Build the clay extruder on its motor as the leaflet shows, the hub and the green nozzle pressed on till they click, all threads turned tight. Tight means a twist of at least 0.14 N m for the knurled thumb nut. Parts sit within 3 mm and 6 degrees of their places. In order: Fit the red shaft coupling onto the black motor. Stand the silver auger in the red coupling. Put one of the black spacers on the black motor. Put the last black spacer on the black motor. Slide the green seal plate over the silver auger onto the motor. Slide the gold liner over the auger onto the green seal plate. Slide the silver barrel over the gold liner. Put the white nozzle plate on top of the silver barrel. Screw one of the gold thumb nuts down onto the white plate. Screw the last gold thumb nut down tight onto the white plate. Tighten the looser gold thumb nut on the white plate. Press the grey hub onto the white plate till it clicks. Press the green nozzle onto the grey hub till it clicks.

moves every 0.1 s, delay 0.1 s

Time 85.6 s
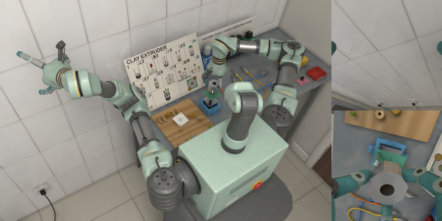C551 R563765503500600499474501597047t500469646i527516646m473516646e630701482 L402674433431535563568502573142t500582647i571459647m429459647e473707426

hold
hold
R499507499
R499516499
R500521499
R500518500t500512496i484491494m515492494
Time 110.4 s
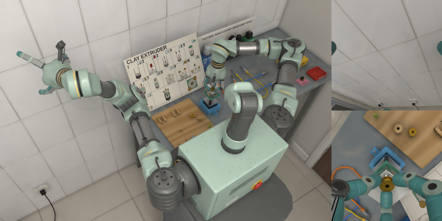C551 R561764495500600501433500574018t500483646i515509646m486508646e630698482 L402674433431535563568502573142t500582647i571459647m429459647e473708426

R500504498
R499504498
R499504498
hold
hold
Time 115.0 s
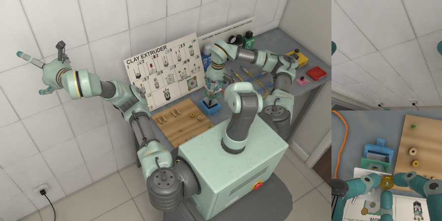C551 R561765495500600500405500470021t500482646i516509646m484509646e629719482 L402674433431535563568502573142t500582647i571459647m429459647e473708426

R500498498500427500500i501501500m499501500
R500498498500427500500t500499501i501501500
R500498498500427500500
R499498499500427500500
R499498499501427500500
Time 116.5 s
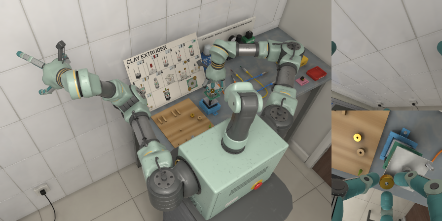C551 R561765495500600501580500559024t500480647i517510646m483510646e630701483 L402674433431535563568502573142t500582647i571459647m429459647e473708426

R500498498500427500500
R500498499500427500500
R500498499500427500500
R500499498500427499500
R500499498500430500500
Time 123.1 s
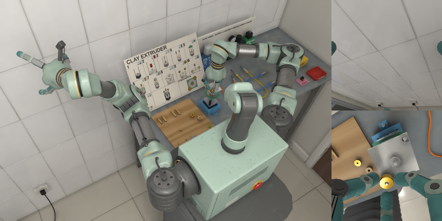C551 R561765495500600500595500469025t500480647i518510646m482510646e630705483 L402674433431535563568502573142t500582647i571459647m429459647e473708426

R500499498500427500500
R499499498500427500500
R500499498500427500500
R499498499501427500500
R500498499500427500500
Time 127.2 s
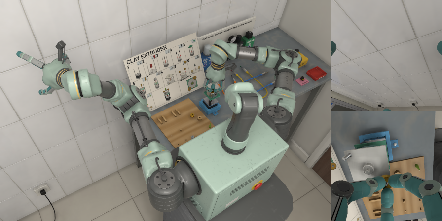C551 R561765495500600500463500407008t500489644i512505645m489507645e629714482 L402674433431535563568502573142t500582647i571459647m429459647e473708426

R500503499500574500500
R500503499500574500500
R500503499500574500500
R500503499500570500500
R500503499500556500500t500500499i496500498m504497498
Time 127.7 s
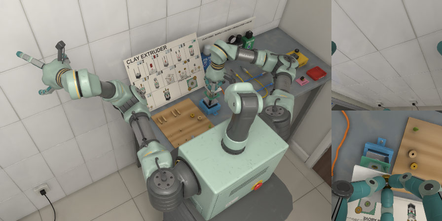C551 R561765495500600500402500482008t500489644i512505645m489507645e629719482 L402674433431535563568502573142t500582647i571459647m429459647e473708426

R500503499500538500500t500495501i502503500m498500500
R500503499500519500500t500491503i506505502m494503502
R500502498500508500500t500491503i506506502m493504502
R501502498t500489504i506506503m492504503
R501502498t500488504i502502501m497502501
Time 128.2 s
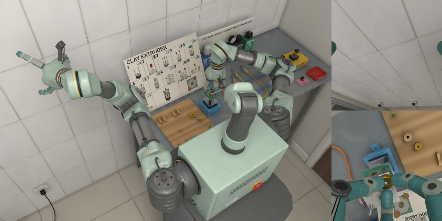C551 R560765495500600500407500537018t500487644i516509646m484510646e628723481 L402674433431535563568502573142t500582647i571459647m429459647e473708426

Rt500488504m499500500
Rt500487505
Rt500487505
R502500498500486500500
R500494498500463500500t500503499
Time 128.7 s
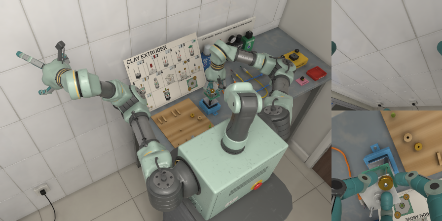C551 R561766495500600500407500537028t500475648i518511647m482510646e628723481 L402674433431535563568502573142t500582647i571459647m429459647e473708426

R500493498501442500500t500506498
R499494498501431500500t500506498
R500497498500428500500
R500498498500428500500
R500499499500428500500
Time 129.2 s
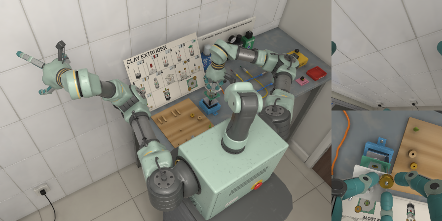C551 R561765495500600500408500460026t500479647i518511647m482510646e629717482 L402674433431535563568502573142t500582647i571459647m429459647e473708426

R500498499500428500500
R499498499500428500500
R499498498501428500500
R499498498501428500500
R500498498501428500500
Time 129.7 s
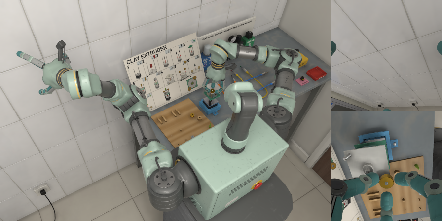C551 R561765495500600500495500400025t500479647i518511647m482510646e630711482 L402674433431535563568502573142t500582647i571459647m429459647e473708426

R500498498500428499500
R500499499500428500500
R500499499500428500500
R500499499500428500500
R500498498500428500500
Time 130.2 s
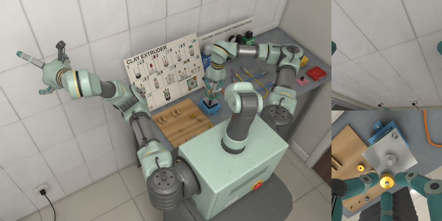C551 R561765495500600500592500460025t500479647i518511647m482510646e630704482 L402674433431535563568502573142t500582647i571459647m429459647e473708426

R500498498500428500500
R500498498500428500500
R499498499500427500500
R499498499500427500500
R499498499500428500500
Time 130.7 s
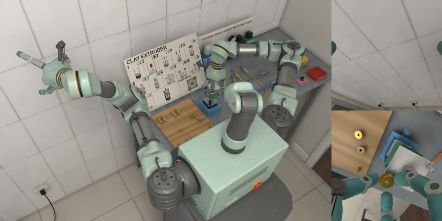C551 R561765495500600500583500556025t500479647i518511647m482510646e630701482 L402674433431535563568502573142t500582647i571459647m429459647e473708426

R500499498501428500500
R500499498500428500500
R500499498500428500500
R500498499500428500500
R500499498500435500500
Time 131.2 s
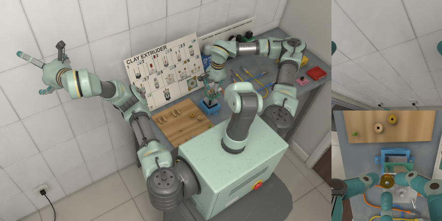C551 R561765495500600500487500599025t500479647i518511647m482510646e630697482 L402674433431535563568502573142t500582647i571459647m429459647e473708426

R499501498500448500500
R499503498500466500500t500505500i496497500m504498500
hold
Rt500505500i496497500m504498500
Rt500501500i495497500m501500500
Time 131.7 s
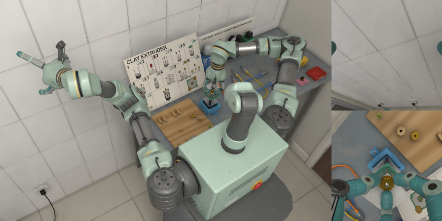C551 R561766495500600500425500566020t500483647i515509647m484509647e629695482 L402674433431535563568502573142t500582647i571459647m429459647e473708426

Rt500503499i496498498m503498498
Rt500506497i492496495m508496496
Rm508495496
Ri493496496
hold
hold
R501499498i494496497m506497497
hold
hold
Rt500504498m506496497
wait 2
R500499499500524500500
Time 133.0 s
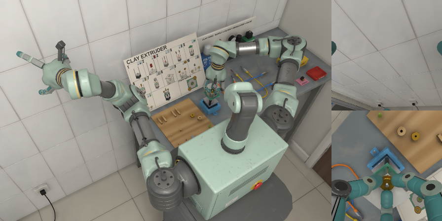C551 R561766495499600500425500566016t500485646i514508646m486508646e630695482 L402674433431535563568502573142t500582647i571459647m429459647e473708426

R500499499500549500500
R500499498500568500500
R500499498500573500500
R500499498500573500500e499507501
R500499498500573500500i492498497m504495498
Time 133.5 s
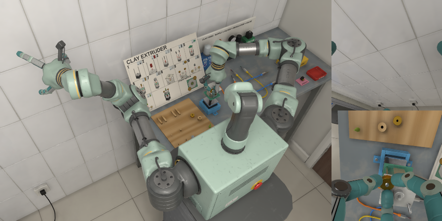C551 R561766495499600500495500600016t500485646i515507646m487509646e630697482 L402674433431535563568502573142t500582647i571459647m429459647e473708426

R500500498500573500500
R500500498500573500500
R501500498500574500500
R501500499500573500500
R500499498500573500500
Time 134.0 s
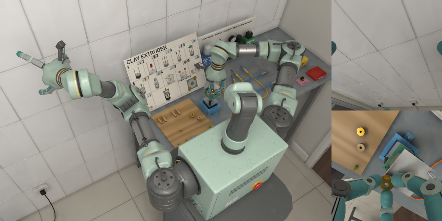C551 R561766495500600500588500548016t500484646i514508646m486508646e630701482 L402674433431535563568502573142t500582647i571459647m429459647e473708426

R500499498500573500500
R500500498500573500500
R500500498500573500500
R500500498500573500500
R500500498500574500500
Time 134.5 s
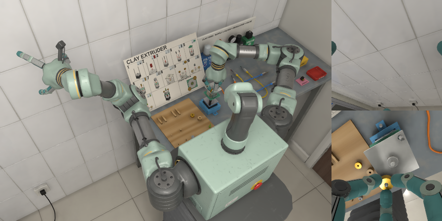C551 R561766495500600500582501442015t500484646i513507646m486507646e631706482 L402674433431535563568502573142t500582647i571459647m429459647e473708426

R500500498500573500500
R500500498500573500500
R500500498500573500500t500505498i495498498
R500500498500573500500
R499500498500573500500
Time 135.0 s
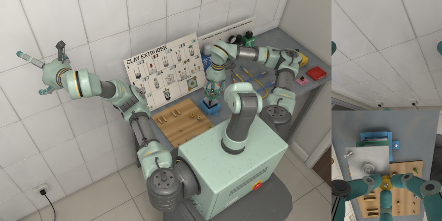C551 R561766495500600501483500401015t500484646i513507646m485507646e630712482 L402674433431535563568502573142t500582647i571459647m429459647e473708426

R499500499500573500500
R500500498500573500500
R500500498500573500500
R500500498500573500500
R500500499500571500500t500503499i496498498m505497498
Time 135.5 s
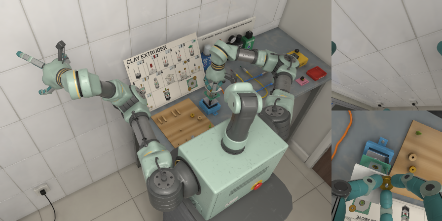C551 R561766495500600501404500472015t500485646i513508646m485508646e629718482 L402674433431535563568502573142t500582647i571459647m429459647e473708426

R500500499500556500500t500501499i499499499m502499499
R500500499500538500500t500499500i501500500m499500500
R500500498500519500500t500497500i501501500m498500500
Rt500497500i501501500m497500500
hold
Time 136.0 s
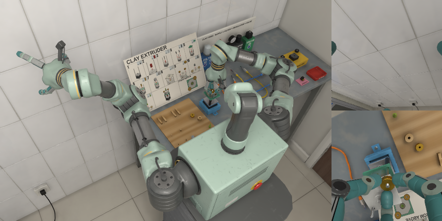C551 R561766495500600500407500538020t500483646i516509647m484509647e628723481 L402674433431535563568502573142t500582647i571459647m429459647e473708426

R499499499
hold
R499497499
R499487498
R497478498500497500500t500496500i504503500m497502500
R490474495500483500500t500495501i505503500m496503500
R483479492500466500500t500495501
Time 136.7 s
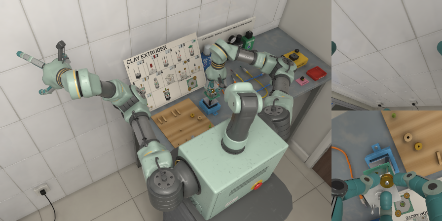C551 R561762495500600500407500536026t500479646i518510647m481510646e627720482 L403674433431535563568502573142t500582647i571459647m429459647e473708426

R478489490500452500500
R477499490500444500500m499501500
R478506491500441500500
R480509492500440500500
R482510492500441500500
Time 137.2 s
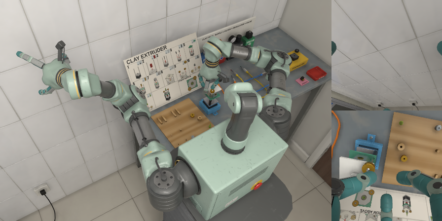C551 R551760491500600500408500461033t500475647i521512647m478512646e619715486 L402674433431535563568502573142t500582647i571459647m429459647e473708426

R484511492500441500500i501500500
R485512492500440500500
R486514493500440500500
R486515494500440500500
R487517494500440501500
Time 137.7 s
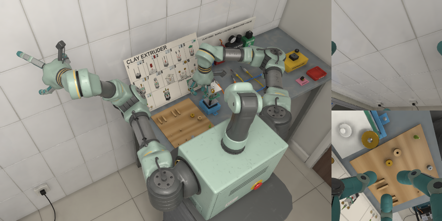C551 R545765488500600500466500406033t500475647i522512647m478512646e615713487 L402674433431535563568502573142t500582647i571459647m429459647e473708426

R489519495500440501500
R490523494500442500500
R491530495501452500500
R493538496501465500500
R496548497500480500500
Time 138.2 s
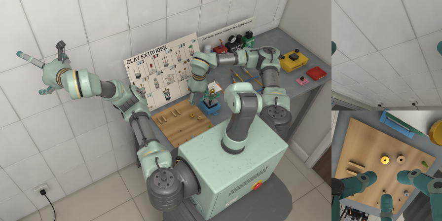C551 R540775486500600500551500414033t500475647i522512647m478512646e610713488 L402674433431535563568502573142t500582647i571459647m429459647e473708426

R498552498
R499544498
R500531499
R500516499501500501500
hold
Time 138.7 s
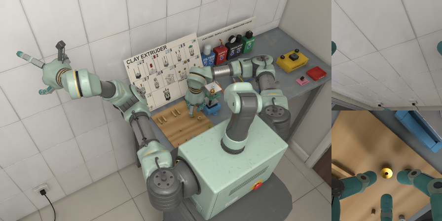C551 R539795486500600500566500425033t500475647i522512647m478512646e608724487 L402674433431535563568502573142t500582647i571459647m429459647e473708426

hold
hold
hold
R500497499500493500500
R500496499500486500500
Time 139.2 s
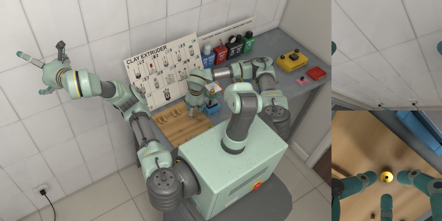C551 R539797486500600500566500425033t500475647i522512647m478512646e608725486 L402674433431535563568502573142t500582647i571459647m429459647e473708426

R500496499500481500500
R500497498500480500500
R500499498500480500500
R500500498500480500500
R500500499500480500500
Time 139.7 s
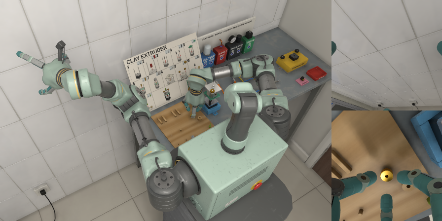C551 R539797486500600500585500447033t500475647i522512647m478512646e608723487 L402674433431535563568502573142t500582647i571459647m429459647e473708426

R499500499500480500500
R499501499500479500500
R500502498500480500500
R500504499500483500500
R500506499501487500500t500505500i496498500m503498500
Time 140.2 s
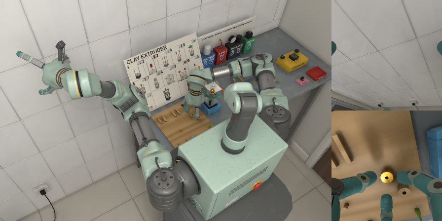C551 R539798486500600500597500475033t500475647i522512647m478512646e607721487 L402674433431535563568502573142t500582647i571459647m429459647e473708426

R500511499t500512500i489494500m510495500
R500514498500497500500t500505500i495498500m504498500
R500511499500499500500t500506500i495497500m505498500
Rt500506500i495497500m504498500
Rt500502499i498499499m501500499
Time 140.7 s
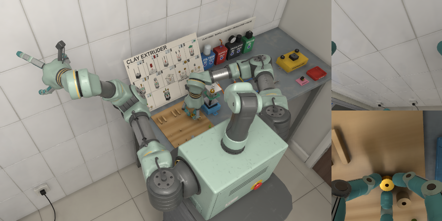C551 R539803486500600500599500484019t500483647i515509647m484509647e607723487 L402674433431535563568502573142t500582647i571459647m429459647e473708426

Rt500504497i494497496m505497497
Rt500507496i490494494m509494495
Rt500507497i491494495
Rt500506497i492495496m508495496
hold
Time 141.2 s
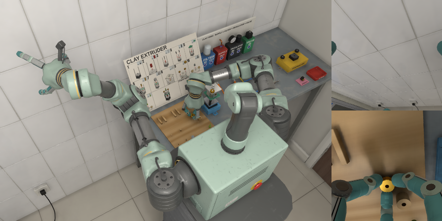C551 R539803486500600500599500484017t500484647i514508647m485509646e607723487 L402674433431535563568502573142t500582647i571459647m429459647e473708426

R500498498
R500496498
R500492498
R500486499
R500473499
R501459500500498500500
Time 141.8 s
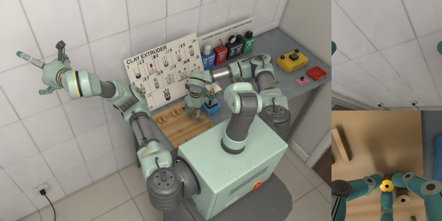C551 R539799486500600500599500484017t500484646i514508647m485509646e607721487 L402674433431535563568502573142t500582647i571459647m429459647e473708426

R504445503500488500500
R508439506500474500500
R514439511500459499500
R518443514500448499500
R521449517500442499500
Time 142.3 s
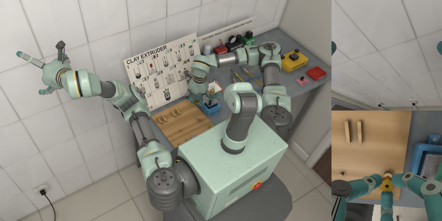C551 R543777489500600500598500518017t500484646i514508647m485509646e611707488 L402674433431535563568502573142t500582647i571459647m429459647e473708426

R522454518500439500500
R524458520500438500500
R524460520500438500500
R525460521500440499500
R526460521500441499500
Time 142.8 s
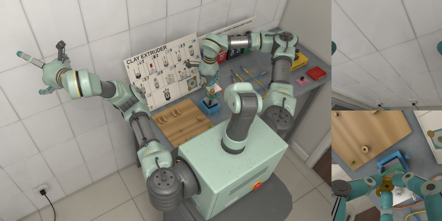C551 R553757499499600500544500590017t500484646i514508647m485509646e621691485 L403674433431535563568502573142t500582647i571459647m429459647e473708426

R530467525500443499500
R533479528500448499500
R526505522500464499500
R515529512500481500500
R505538503
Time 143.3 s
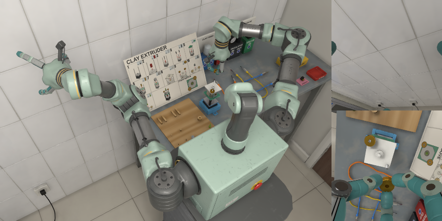C551 R565750510500600500472500596017t500484646i514508647m485509646e629684481 L403674433431535563568502573142t500582647i571459647m429459647e473708426

R501531500
R499516499
Ri491496496
hold
hold
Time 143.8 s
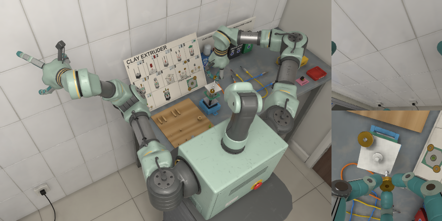C551 R565760511500600500470500595017t500484646i514508647m485509646e629690482 L402674433431535563568502573142t500582647i571459647m429459647e473708426

hold
R500499498500499500500t500504498i494497497m505496497
R500501498500493500500
R500503498500485499500
R500504498501480499500
R499504499501478500500
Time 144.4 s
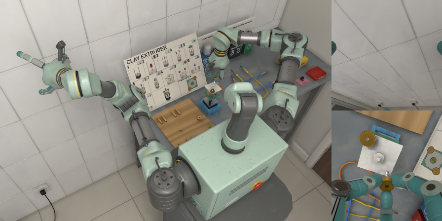C551 R565761511500600500463500593017t500484646i514509646m485508646e629690482 L402674433431535563568502573142t500582647i571459647m429459647e473708426

R499503499500482500500
R500503499500488500500
R500504498
R500505498500498500500
R500505498
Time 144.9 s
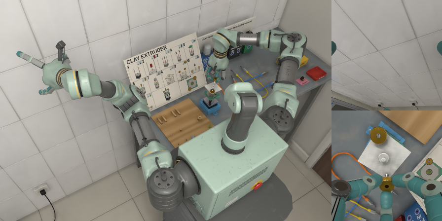C551 R565764511500600500441500581017t500484646i514509646m485508646e628691482 L402674433431535563568502573142t500582647i571459647m429459647e473708426

R500503499t500505498m506497497
R500503499i493496497
R500503499m507497498
R500502498t500506498
hold
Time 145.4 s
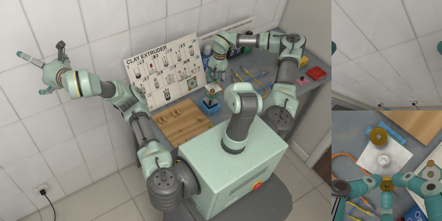C551 R565766511500600500441500581017t500484646i515508646m485509646e628692482 L402674433431535563568502573142t500582647i571459647m429459647e473708426

R500499499i491496496m506496497
R500499499m507495496
hold
R500499499500503500500t500506497
R500499499500522500500i490496496
R500499498500546500500
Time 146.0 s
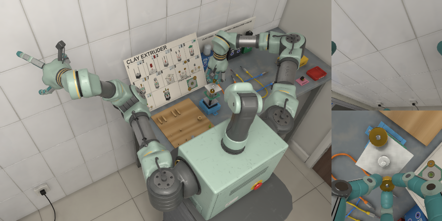C551 R565766511500600500442500581017t500484647i515508647m486509646e628692482 L402674433431535563568502573142t500582647i571459647m429459647e473708426

R500499498501565500500
R500499498501572500500
R500499498500573500500e497504502
R500499498500573500500
R500499498500573500500
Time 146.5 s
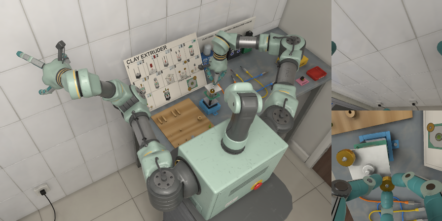C551 R565766511500600500537500593017t500484646i515508647m486509646e629694483 L402674433431535563568502573142t500582647i571459647m429459647e473708426

R500499498500573500500
R500499498500573500500
R500499498500573500500
R499499498501573500500
R499499498501573500500m506494497
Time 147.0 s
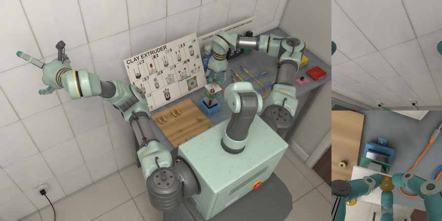C551 R565766511500600500600500508017t500484646i515508647m486509646e629698483 L402674433431535563568502573142t500582647i571459647m429459647e473708426

R499499498500573500500
R500498498500574500500
R499499498500574500500
R499499498500573500500
R499499499500573500500
